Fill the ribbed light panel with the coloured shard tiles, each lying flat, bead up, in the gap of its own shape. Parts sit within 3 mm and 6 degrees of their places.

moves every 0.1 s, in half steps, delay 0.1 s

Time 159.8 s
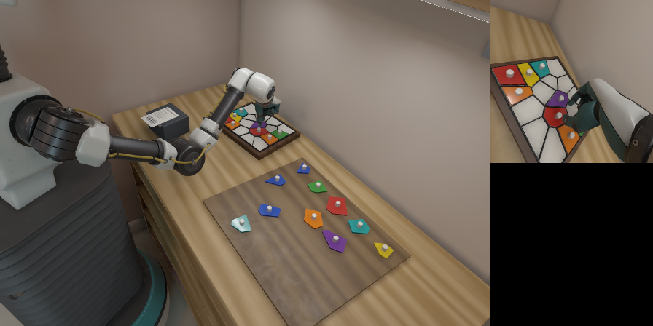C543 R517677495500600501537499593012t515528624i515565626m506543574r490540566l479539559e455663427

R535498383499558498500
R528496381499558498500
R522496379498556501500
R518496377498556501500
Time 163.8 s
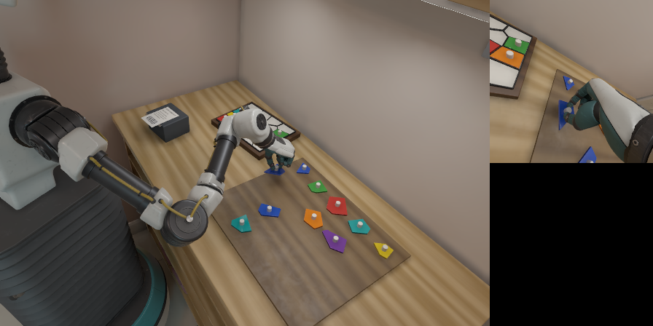C543 R526677441500600500593500537002t514533624i516558626m506543569r490541561l478540555e464656365

R466482567500436500500
R465490568500434500500
R465496566501434502500
R465496566501434502500
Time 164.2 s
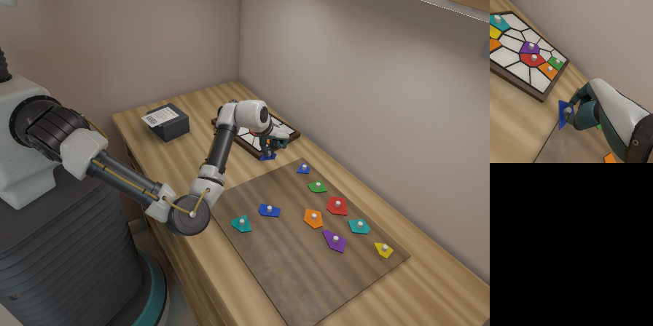C543 R519674454500600499569500572002t514533624i516558626m506543569r490541561l478540555e465660373

R466496567502434499500
R465496568502434499500
R465498566500434500500t501504499
R465496566500434500500
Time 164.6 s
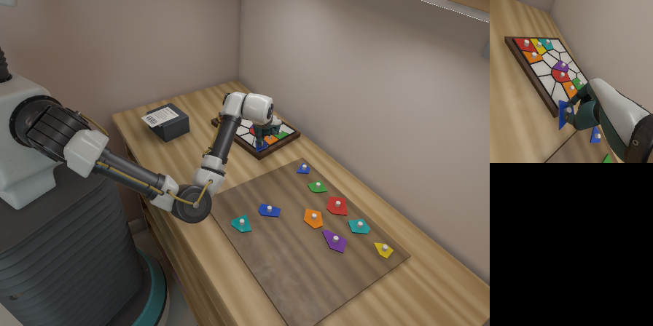C543 R513675467500600500532500595002t514533624i516558626m506543569r490541561l478540555e464665387

R465496566500436500500
R467498564502438499500
R469502560500440500500
R472506552500448500500
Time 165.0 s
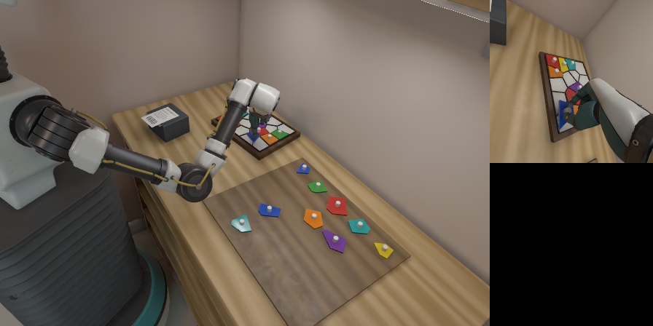C543 R506675481500600500484500599003t515533624i516558626m506543569r490541561l478540555e462664410

R478510537500462500500
R486512521502476499500
R492508509
R497504502
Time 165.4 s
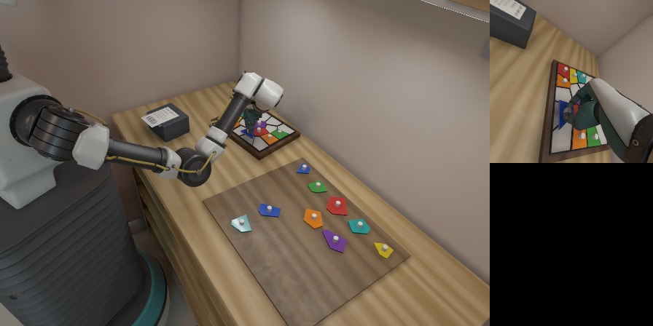C543 R504678487500600500466500594003t515533624i516558626m506543569r490541561l478540555e460662418

hold
hold
hold
R497506500499504498500
R497518500499506498500
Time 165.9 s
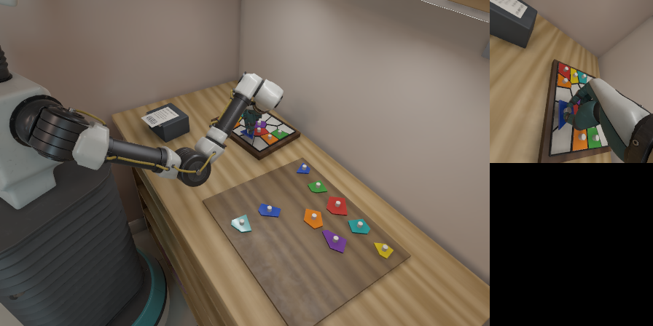C543 R504678487500600500466500594003t515533624i516558626m506543569r490541561l478540555e460663418

R496522498
R496516498
R497508500
R497506500t501503500i500496499
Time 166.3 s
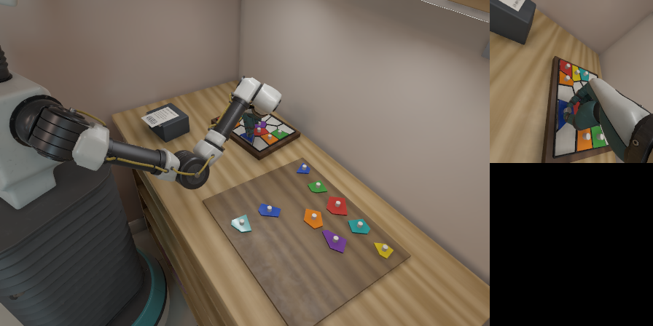C543 R504682487500600500468500595003t515533624i516558626m506543569r490541561l478540555e459664417

R497504500t500501500i500499500
Rt500499500i500501500
Rt500497500i500503500
Ri500503500
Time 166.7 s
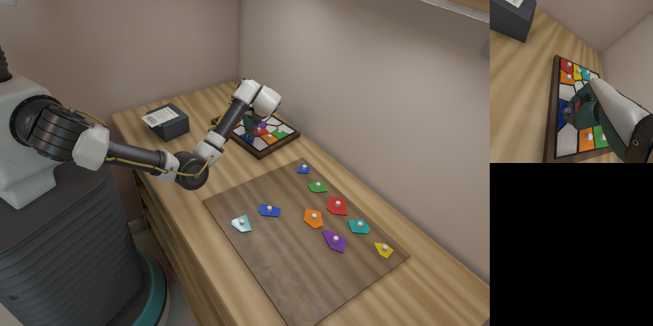C543 R504684487500600500468500595004t515532625i516558626m506543569r490541561l478540555e459665417

Ri500503500
Rt500501500i499503500m500500502r500500502l500500502
Rm500499503
R499488498t500498500i499504500m500500504
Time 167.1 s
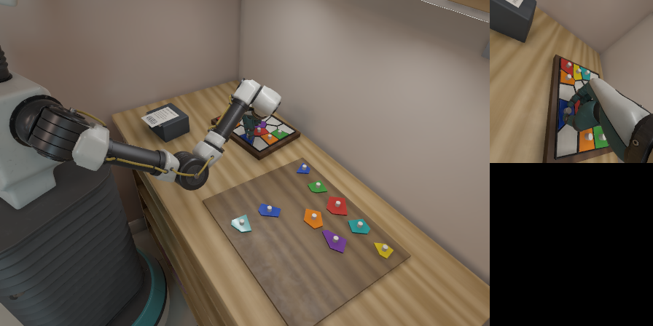C543 R504684487500600500468500595008t515530625i516562626m506543570r490541562l478540556e459665417

R499474498r500500502l500500502
R509462485500502500500m500500502
R526460462500506500500m500500502r500500502
R548468432500512500500l501499501
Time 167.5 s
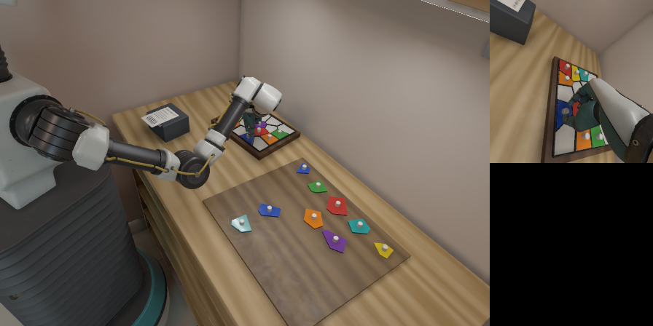C543 R505679485500600500469501595011t515528625i515565626m507543573r490541564l478540559e461663415

R565482405500516500500r500499501
R573492392500516500500r500499501
R573494389500516500500
R570494389500518500500
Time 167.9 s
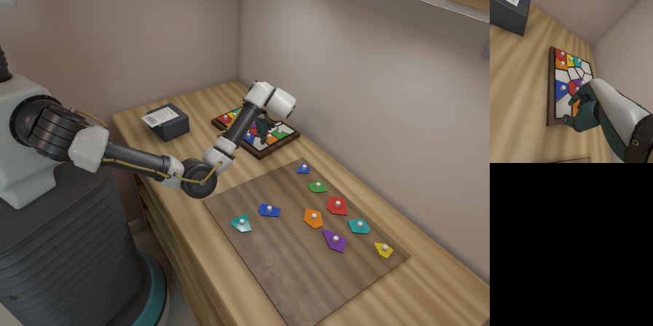C543 R516677470500600500478501597011t515528625i515565626m507543574r490540565l479539559e467659402

R566494387500518500500
R565496382500518500500
R561496383502518499500
R558496380502518499500
